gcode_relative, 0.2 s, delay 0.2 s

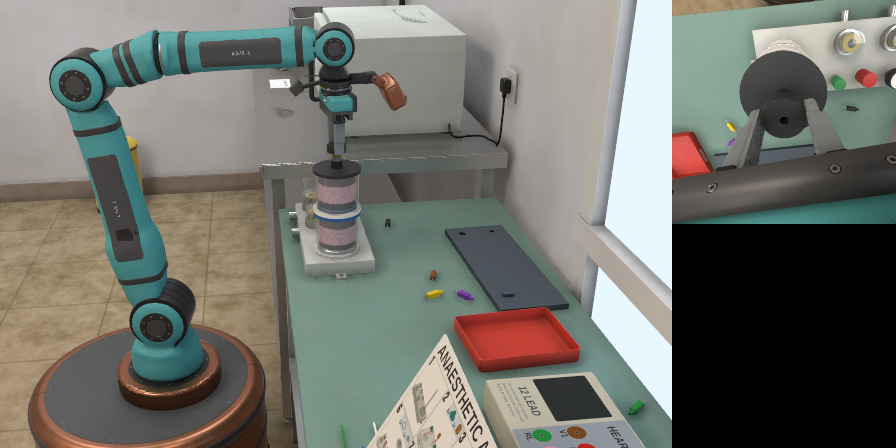R 491 37 292, 0 0 -100, -36 93 0, 43. Base. Camera 685 -1605 849, -11 90 -41, 99 11 -1

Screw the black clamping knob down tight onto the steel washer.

G91 G1 X0.0 Y0.0 Z0.0 A0.0 B0.0 C-23.8 S38.1
